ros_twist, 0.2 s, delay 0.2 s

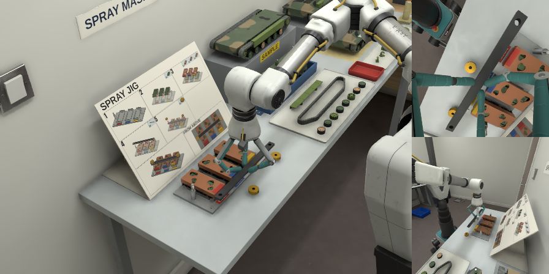R 473 1 843, -1 0 -100, 99 17 0, 19, tips 0 -18 167, 12 9 166, -12 9 166. Base. Camera -201 721 1745, 60 -52 -61, -69 -72 -5

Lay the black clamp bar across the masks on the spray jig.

twist: {linear: {x: 0.129, y: 0.022, z: 0.000}, angular: {x: 0.00, y: 0.00, z: 0.00}}
gripper: {position: 0.005}
thumb: {thumb_x: 0.000, thumb_y: 0.000, thumb_z: 0.000}
index: {index_x: 0.000, index_y: 0.000, index_z: 0.000}
middle: {middle_x: 0.000, middle_y: 0.000, middle_z: 0.000}
cmd_vel: {linear: {x: 0.000, y: 0.000}, angular: {z: 0.00}}
